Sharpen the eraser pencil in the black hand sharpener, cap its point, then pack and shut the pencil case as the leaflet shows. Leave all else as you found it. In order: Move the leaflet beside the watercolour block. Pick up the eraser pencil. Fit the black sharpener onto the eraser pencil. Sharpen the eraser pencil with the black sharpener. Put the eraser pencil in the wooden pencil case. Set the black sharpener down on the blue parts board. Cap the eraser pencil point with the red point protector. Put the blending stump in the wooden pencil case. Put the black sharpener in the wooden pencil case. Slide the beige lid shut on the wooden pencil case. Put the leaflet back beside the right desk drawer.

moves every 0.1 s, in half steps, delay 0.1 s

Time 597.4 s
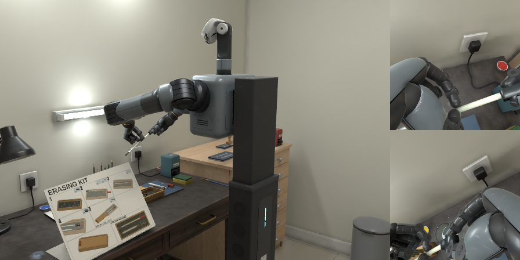C511 R441602767443546432468563570000t515536623i524554624m506545563r487542557e565576760 L428610753564574523568460439000t517465608i524448610m506455563r486457557e421557636

R497500493436550421500
R498502495438548425500
R499500494457532449500
R499500494483512477500
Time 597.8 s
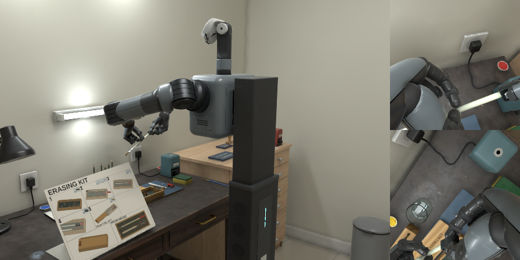C511 R441602767442546433534589531000t515536623i524554624m506545563r486543557e547570763 L428611753564574523568460439000t517465608i524448610m506455563r486457557e421557636

hold
hold
R498500496502496504500
R499502498504494505500t504510497i499490496
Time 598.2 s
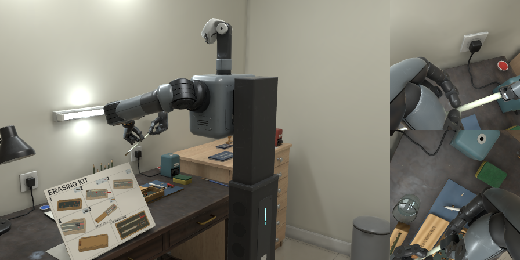C511 R441602766443547433544587523000t515536623i524554624m506545563r486543557e543568763 L428610753564574523568460439000t517465608i524448610m506455563r486457557e421557636

R499502498505496506500t502503499i500497499
R499500498505496506500t500499500i500501500
R502500499504496505500t500499500i500501500
R502500499503498503500t500498500i500502500
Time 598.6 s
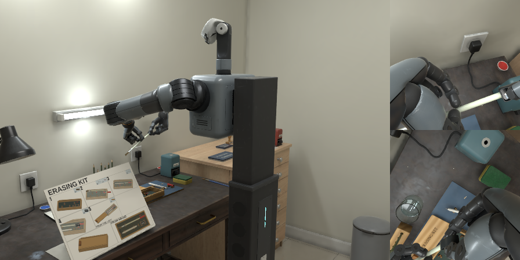C511 R441602767443547433540588527000t515535623i524555624m506545563r486543557e545569763 L428611753564574523568460439000t517465608i524448610m506455563r486457557e421557636

R500498500502498504500t500498500i500502500
R501498502502498504500t501494500i501507500m500500502r500499501 Lt503492497i499510493
R502498504504496505500t501487500i501513500m500499505r500499505 Lt503495498i500507495r500500499
R502498504509494509500t501484501i501516501m500498507r500498506
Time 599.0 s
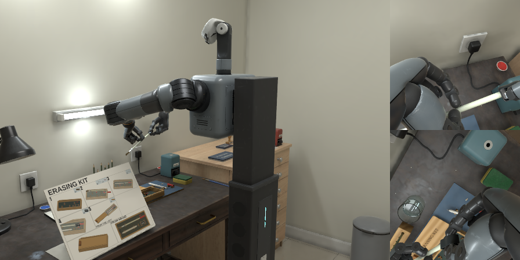C511 R441602767443547432537588530003t515532623i525558624m506545564r486543557e546569763 L428610753564573523568460439000t517465608i524448610m506455563r486457557e421557636

R501496502523482527500t501490501m500499507r500498506e537504503
R500496500538468546500i501506500m500500506r500499505
R503498501553458564500
R503498501561452573500i500501500r500500502
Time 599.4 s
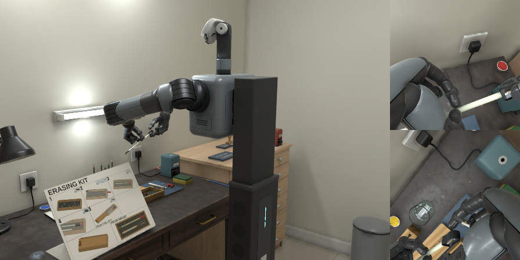C511 R441601767444547432514586548024t516518624i526574625m506543573r487540564e553571763 L428610753564573523568460439000t518465608i524448610m506455563r486457556e421556636

R503500501565448578500
R501502502565448576500m500500501
R500502504556456567500e550520480
R500502504546464558500e532500494
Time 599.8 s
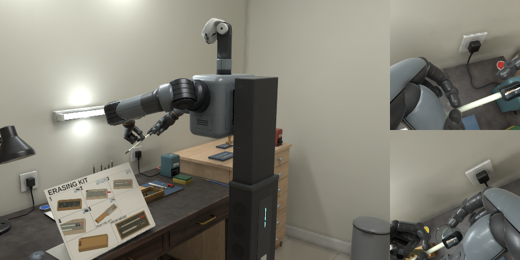C511 R441601767444548432449545573025t517518624i526575625m506544574r487540566e569578758 L428610753564574523568460439000t518465608i524448610m506455563r486457556e421556636

R500502504542468554500
R500502504539470548500
R499500503537470545500e483542472
R499498503537472543500e463572446
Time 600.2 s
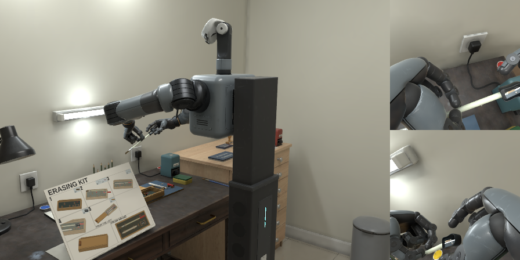C511 R441602768443547432422495562025t517518624i526575625m506544575r487540566e573579757 L428610753564574523568460439000t518465608i524448610m506455563r486457556e421556636

R499502503540468546500e438582429
R499502503548462553500e403570425
R497504499554456561500e388536451
R497504497560452570500
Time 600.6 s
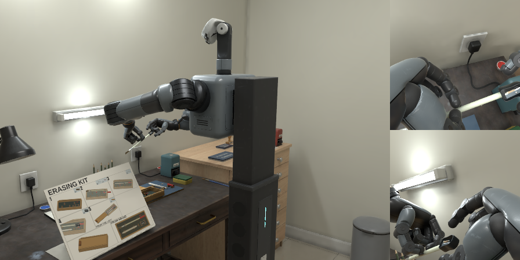C511 R441601769443547433420450533025t517518624i526575625m506544575r487540566e560595743 L428610753564574523568460439000t518465608i524448610m506455563r486457556e421556636

R493498499563448573500t500503500i500498500 Lt501494497
R495492498559452568500
R496490495549460557500t501509499i500493499m500500498r500500499
R498494496533474534500t500502500i500499500m500501500r500500501
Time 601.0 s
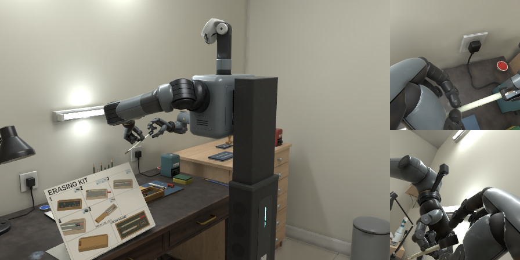C511 R440601768442546433456413478022t517520624i526573625m506544575r487540566e536587746 L428610754564574523568460439000t518466608i524448610m506455563r486457556e421557636

Ri500499500r500500501
R503498501m500500501
hold
hold
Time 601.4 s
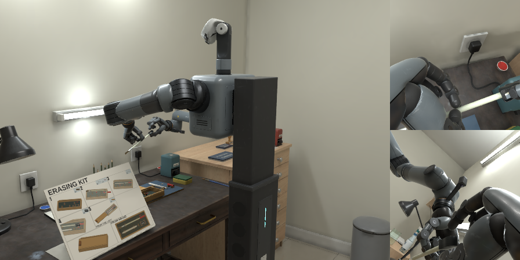C511 R440600768443547433473412462019t517522624i526571625m506544575r487540567e529580749 L428610753564574523568460439000t518466608i524448610m506455563r486457556e421557636

R501502502503498501500t500504499i500498500
R500504500504496505500t500507499i500496500
Rt500506500i500496500
R500500500i500496500
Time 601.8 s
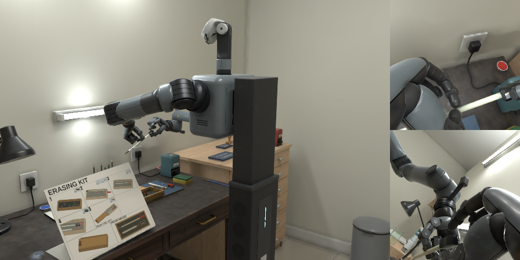C511 R440600768443547433475412460014t517525623i526569625m506544575r487540567e528578750 L428610753564574523568460439000t518466608i524448610m506455563r486457556e421557636

Rt500503500i500496500
Rt500504500i500496500
Rt500504500i500496500
Rt500504500i500495500
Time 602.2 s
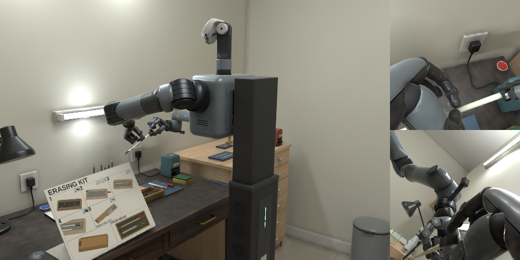C511 R440600768443547433475412460007t517530624i525564625m506544575r487540567e528578750 L428610753564574523568460439000t518466608i524448610m506455563r486457556e421557636

Rt500505500i500495500
Rt500505500i500495500
Rt500505500i499495500
Rt500501500i499495500
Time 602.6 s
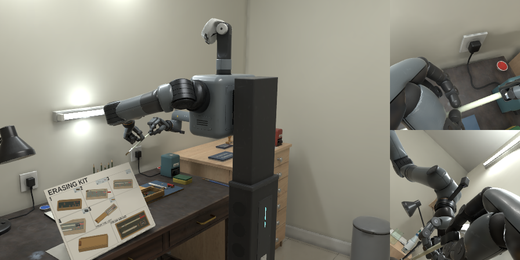C511 R440600768443547433475412460000t517535624i524558625m506544575r487540567e528578750 L428610753564573523568460439000t518466608i524448610m506455563r486457556e421557636

Rt501503499i500497499
Rt501510496i499492496m500500498r500500498
Rt502516494i499487494m500500497r500500497
Rt502516494i499486493m500500497r500500497
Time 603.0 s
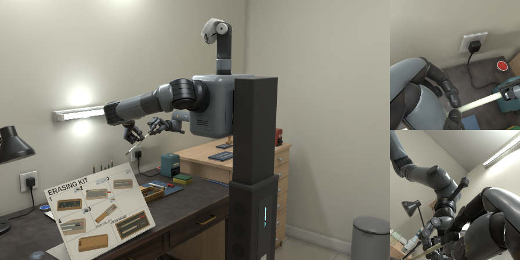C511 R440600768443547433475412460000t516536624i524556625m506544574r487540567e528578750 L428610753564573523568460439000t518466608i524448610m506455563r486457556e421557636

R498504496i499486494m500500497r500500497
R495508494495506494500t504514495m500500497r500500497
R497510497475522469500m500500497r500500497e554554483
R500510500456536445500t506514495m500500497r500500497e591578468 Lt501493497r500500501
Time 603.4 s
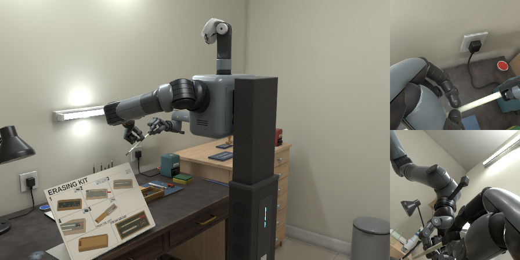C511 R439601768443547433473412461000t514538623i524555624m506544570r487540562e528579749 L428611753564574523568459439000t518466608i524448609m506455563r486457556e421557636

R506506499444546433500e609580460 Lt501491496i499509494
R506502499438552429500m500500497r500501497 Li499510493
R504500498440550435500 Lt502489494i499511492
R500498496448544442500m500500497r500501498e602492518 Lt502488494i499512492
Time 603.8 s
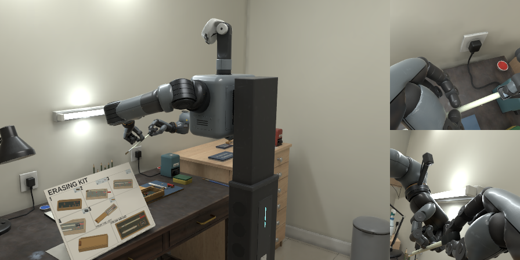C511 R440603768444548432429431509000t515538623i524555624m506544567r487541559e550594743 L428610753564574523568459439000t517465608i524448610m506455563r486457557e421557636

R500498496454540446500e598450557
R503502497458536451500
R503500497461532456500m500501499r500501499
R500498496462532458500e528442544
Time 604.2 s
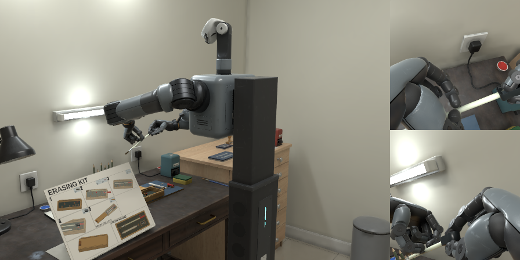C511 R440603767444548433418475551000t515538623i524555624m506544564r487541557e569587751 L428610753564573523568459439000t517465608i524448610m506455563r486457557e421556636

R498498495460532454500
R499498494456534450500
R498498496454536446500
R498498496449542440500
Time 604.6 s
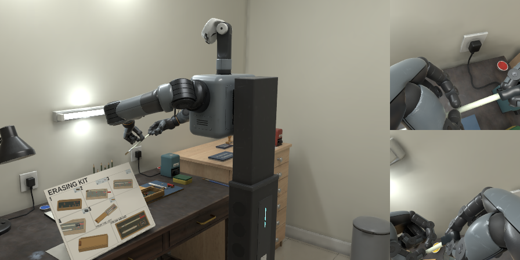C511 R441603766443547432432521571000t515538623i524555624m506545563r486542556e572578758 L428610753564574523568459439000t517465608i524449610m506455563r486457557e421556636

R498498496440548430500
R498498495435550424500
R496498495435550424500
R496500495436550421500
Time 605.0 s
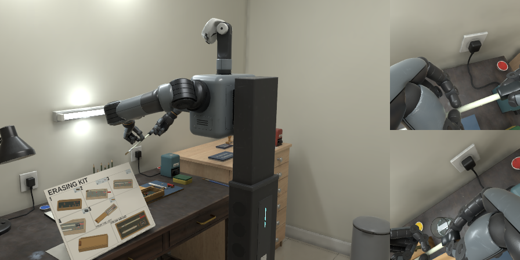C511 R441602766442546433482574565000t515538623i524555624m506545563r486542556e562574761 L428610753564574523568460439000t517465608i524448610m506455563r486457557e421556636

R498500496436548421500e401462509
R499498494453534444500
Rt507514495i499486494
hold
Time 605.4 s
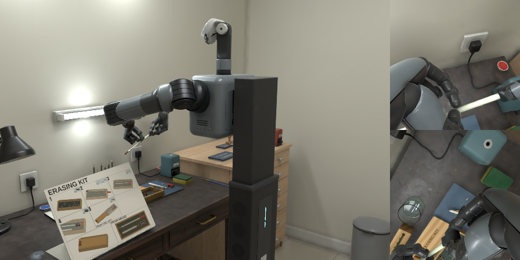C511 R440602767442547433542587525000t515538623i524555624m506545563r486542556e545567764 L428611753564574523568459439000t517465608i524448610m506455563r486457557e421557636

R500498496497498499500
hold
hold
R498502496501496502500
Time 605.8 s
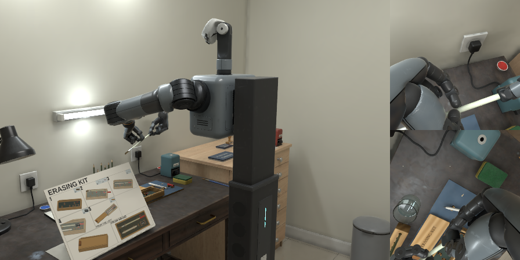C511 R441602767442547433544587523000t516538623i524555624m506545563r486542556e543567763 L428610753564574523568460439000t517465608i524448610m506455563r486457557e421557636

R500502496504494505500t505511497i499489496
R501500497505494506500t502504499i500496499
R502498499503496507500t500499500i500501500
R500498500502496505500t500499500
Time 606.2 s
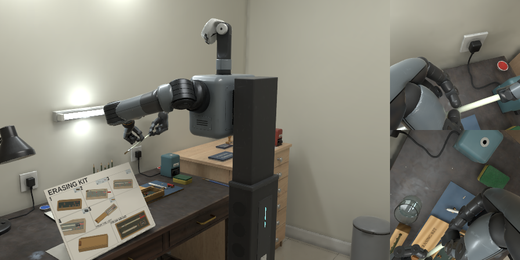C511 R441602767443547433541587527000t516538623i524556625m506545563r486542556e545567764 L428610753564574523568459439000t517465608i524448610m506455563r486457557e421557636

R500500500502498504500t500498500i500502500
R500498500502498504500t500498500i500502500
R503498501503498503500t501494500i501506500m500500502r500499502
R503498503504496505500t501488500i501512500m500499505r500499505 Lt502492496i499509493
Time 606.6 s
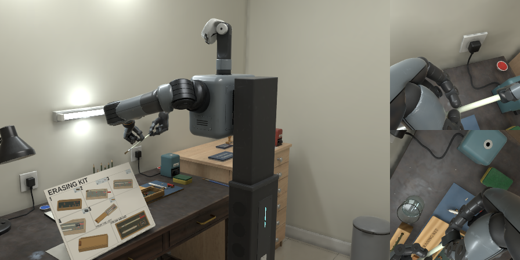C511 R441602767443547432537588529000t515535623i524558625m506545563r486542556e546568764 L428610754564573523568460439000t517465608i524448610m506455563r486457557e421557636

R503498503509494509500t501484500i501515500m500498507r500499505 Lt502495498i499506495r500500499
R501496502523482527500m500499507r500499506
R500496500538468546500m500500506r500499505
R503498501552458562500i500502500r500499504
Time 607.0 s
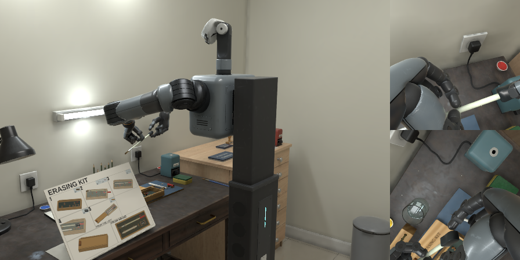C511 R441602767443547433526588540021t516520623i526573625m506543571r487541562e550569764 L428610753564573523568460439000t517465608i524448610m506455563r486457556e421557636

R503498501561452573500
R503500501565448578500m500500501r500500501e582530477
R501502502565448578500
R499502503554456568500
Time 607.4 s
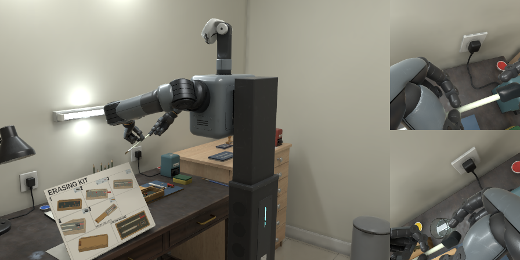C511 R441601767444547432464560572025t516518623i526575625m506544574r487540566e566575760 L428610753564573523568460439000t517465608i524448610m506455563r486457556e421557636

R499502503545464557500e530504493
R500502504540468550500
R500502504538470546500
R500500504537472545500e485550465
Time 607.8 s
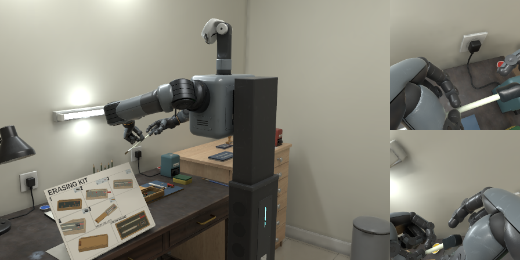C511 R441602768444547432426507566025t516518623i526575625m506543575r487540566e574577758 L428610753564574523568460439000t517465608i524448610m506455563r486457556e421557636

R499500503537472545500e464580439
R499502503540468546500e439586427
R499502503547462551500e407572423
R498504501553458560500e384542442
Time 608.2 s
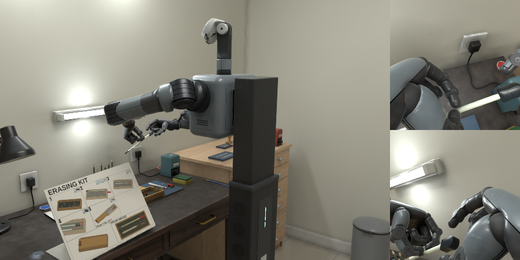C511 R441601768443547433418464544025t516518623i526575625m506544575r487540566e566591747 L428610753564574523568460439000t517465608i524448610m506455563r486457556e421557636

R497504497559452568500
R494502496563448573500t501501500i500499500
R495494498560452570500
R495490498552458558500t501506500i500495500m500500499r500500499
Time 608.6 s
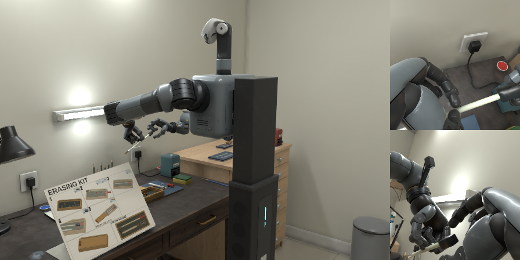C511 R440602768443547433443419492024t516518623i526575625m506544575r487540566e542592743 L428610753564574523568460439000t517465608i524448610m506455563r486457556e421557636

R497492497533472536500t500503500i500497500m500501500r500500501
R499494498515488513500t500504500i500496500r500501500
Rt500499500i500500501m500500501r500500501
Rt500502500i500497500
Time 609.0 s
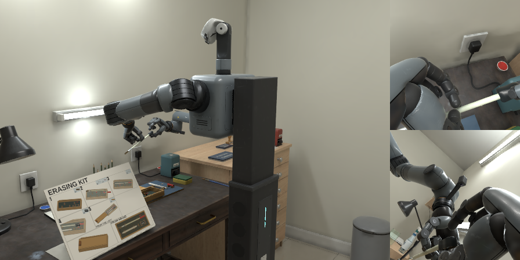C511 R439601768442546432473411462019t517522623i526571625m506544574r487540567e529579749 L428610753564573523568460439000t517465608i524448610m506455563r486457556e421557636

Rt500499500i500501500
hold
R500502500t500503500i500496500
R499504498503498503500
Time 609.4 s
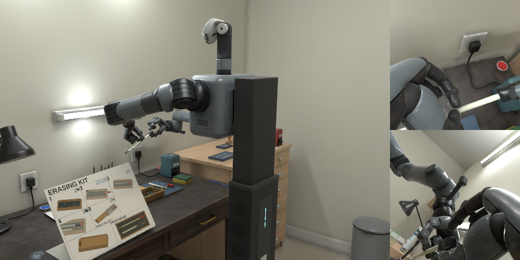C511 R440600768443547433473412462019t517522623i526570625m506544575r487540567e529579749 L428610753564574523568460439000t517465608i524448610m506455563r486457556e421557636

R501506497504496505500t500504500i500495500
Rt500504500i500495500
Ri500495500
Rt500503501i500495500 Lt503494497
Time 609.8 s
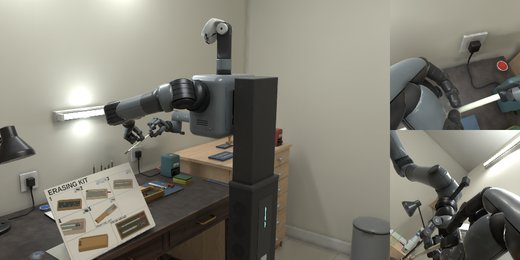C511 R440601768443547433475412460011t517526623i525564625m506544575r487540567e527577750 L428610753564574523568460439000t517465608i524448610m506455563r486457556e421557636

Rt500503500i500495500
Rt500504500i500494500
Rt499505500i499494500
Ri500494500
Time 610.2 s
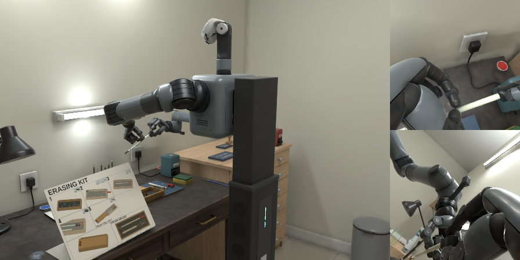C511 R440601768443547433475412460004t517530624i524558625m506544575r487540567e527577750 L428610753564574523568460439000t518465608i524448610m506455563r486457556e421557636

Rt500502500i500497499
Rt501506498i499493497m500500498r500500498
Rt502511496i499489494m500500497r500500497
Rt502513495i499488494m500500497r500500497
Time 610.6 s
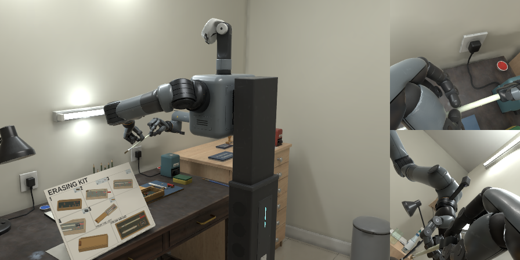C511 R440601768443547433475412460000t516532624i524554625m506544575r487540567e527577750 L428610753564574523568460439000t518465608i524448610m506455563r486457556e421557636

R499500498t502513496i499487495m500500497r500500497
R496504495499502498500i499487495m500500497r500500497
R494508496490508487500t503510498i499488496m500500497r500500497
R497510499471524465500t503507498i499491496m500500497r500500497e560560478 Lt501494497r500500501
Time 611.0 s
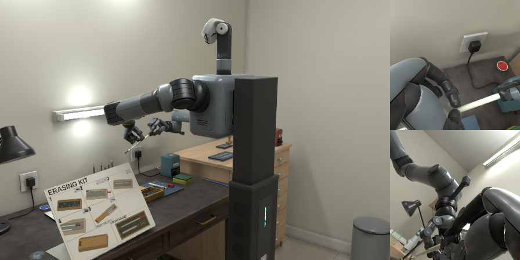C511 R439602767443547433475412460000t515535622i524553625m506544570r487540562e527578750 L428611753564574523568460439000t518465608i524448610m506455563r486457556e421557636

R502508499457538447500t503509497i499489495m500500497r500500497 Lt501492497i499508495
R506506499445546435500t503512497i499487495m500500497 Lt502491496i499509494
R506502499439550431500t503514496i499486494m500500497r500501498 Lt502490495i499510493
R504500498442548434500m500500497e603532480 Lt502489495i499512492
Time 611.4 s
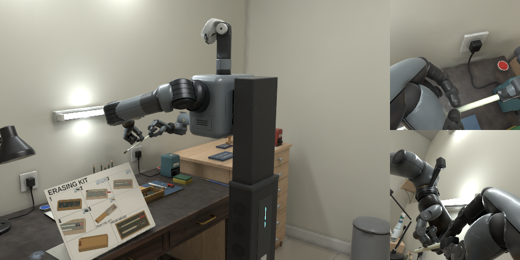C511 R439603768444548433438422496000t515534623i524553625m506544567r487540559e544592743 L428611753564574523568459439000t517465608i524447610m506455563r486457557e421557636

R501500497449544440500i499485493m500501498r500501499e604492522 Lt503489494i499513490
R500500496453540444500t504514496r500501499e597458551
R503502497456536450500
R502502495460534454500e549448546
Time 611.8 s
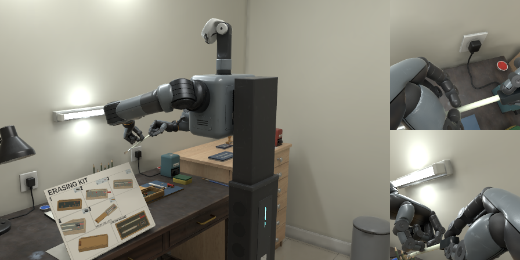C511 R440603767444548432417466545000t515534623i524552624m506545564r487542557e565592746 L428610753564573523568459439000t517464608i524447610m506455563r486457557e421557636

R501500493461532456500
R501498493458534451500
R499500494456536445500
R499500494452538442500
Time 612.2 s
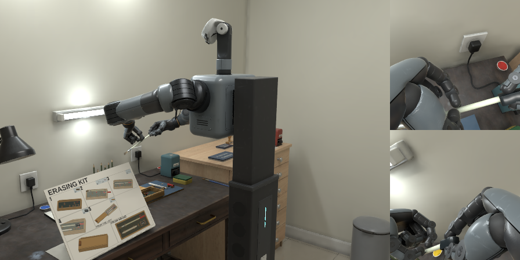C511 R440603767443547432428512568000t515534623i524552624m506545564r487542557e572583754 L428610753564573523568460439000t517464608i524448610m506455563r486457557e421557636

R499500494445544435500
R498498495439548427500
R498498495436550421500
R498498495436550421500
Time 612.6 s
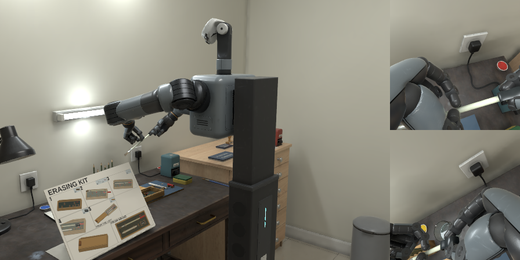C511 R441603766442546432472567569000t515535623i524552624m506545564r487542557e563579758 L428610753564574523568460439000t517464607i524448610m506455563r486457557e421557636

R498498496437550423500 Lt501490496i499509494
R499498498442546429500e412460509
R501498497465526456500
Lt502491496
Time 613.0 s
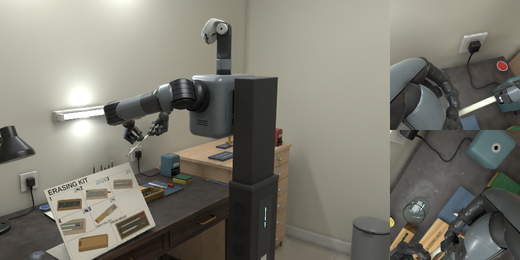C511 R440603766442546433537588529000t515535623i524552624m506545564r487542557e545572761 L428610753564573523568460439000t517461606i524452607m506455563r486457557e421556636

Rt506513496r500501500
hold
Lt502493497i499506496m500499498r500499498
Lt501499500i500502499
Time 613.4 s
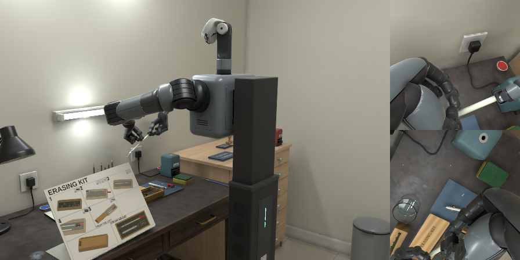C511 R441603766443547433544587523000t515535623i524552624m506545564r486543557e542571761 L428610753564574523568460439000t516460606i524452607m506455563r486457557e421556636

R497500499 Lt501501500i500499500m500500499r500500499
R499498498 Lt501501500i500499500m500501503r500501503
Lm500501505r500502504
Lm500501505r500501504
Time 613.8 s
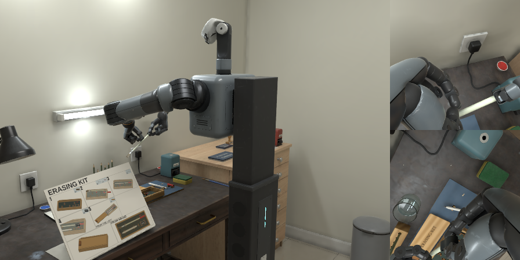C511 R440603766443547433544587524000t516535623i524552624m506545564r486543557e542571761 L428610753564573523568460439000t517462606i524450608m506455563r486457556e421556636

R500500500 Lr500501503
Lm500500502
L497498499t500501500i500499500m500500502
L495496498t500505501i501493501m500500504r500501503
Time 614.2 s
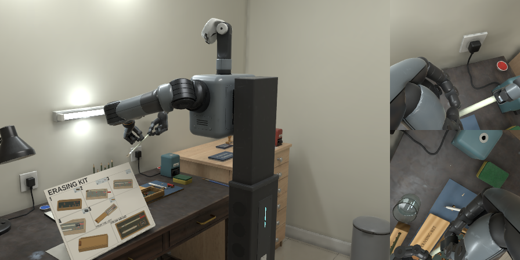C511 R440603766443547433544587524000t516535623i524552624m506545564r486543557e542571761 L428610753564574523568460439000t517462606i524450608m506456568r487459560e421556636

Lt500509501i501487501m500500505r500501505
Lt500509501i501487501m500500505r500501505
L500500496498498501500i501493500
L503502488496494500500m500500502
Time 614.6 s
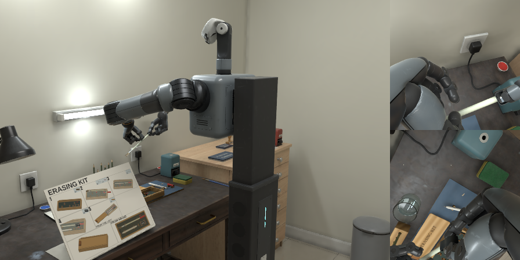C511 R440603766443547433544587524000t516535623i524552624m506545564r486543557e542571761 L427610753564574523568460439006t517470607i525438609m506456573r487460565e420556636

L505504487496494500500
L508506494496496500500
L509508500497498499500
L509510505
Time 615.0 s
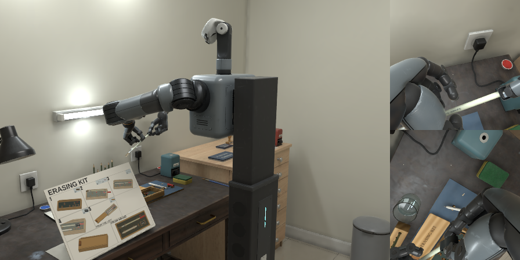C511 R440603766443547433544587524000t516535623i524552624m506545564r486543557e542571761 L428611751563574523571458443010t517472608i526436609m506456575r487460566e420556634

L506508504
hold
hold
hold
hold
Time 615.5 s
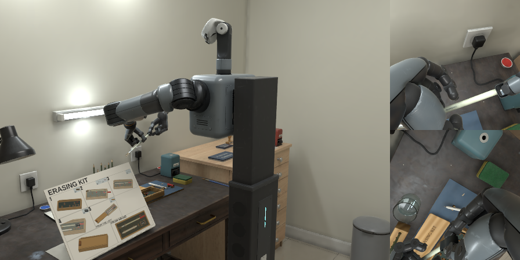C511 R440603766443547433544587524000t516535623i524552624m506545564r486543557e542571761 L429612752563574523571457443010t517472608i526436609m506456575r487460566e421557635

L497496499t501497500i500502500
L496494500t501497499i500503499m500500499
L496496500t500498500i500502500m500501500
Lt500497500i500505500m500501500
Lm500500501
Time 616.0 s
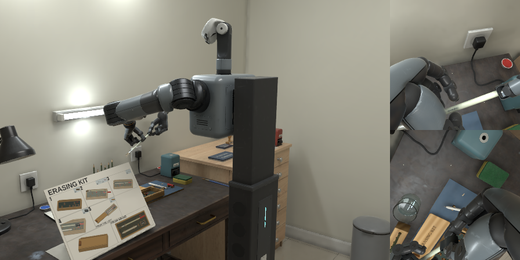C511 R440603766443547433544587523000t516535623i524552624m506545564r486543557e542571761 L429612752563574523571457443006t517470607i525438608m506456575r487460566e420557635

Lt500497500i500505500m500499500
Lt500497500i500505500
Lt500497500i500505500
Lt500497500i500505500
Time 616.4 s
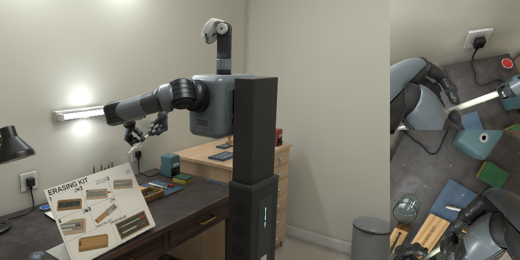C511 R440603766443547433544587523000t516535623i524552624m506545564r486543557e542571761 L429612752563574523571457443000t517467608i525444609m506456575r487460566e420557635

Lt500499500i500502500
Lt501495497i500504497m500500499r500500499
Lt501490494i499509493m500500497r500500497
Lt502486492i499512491
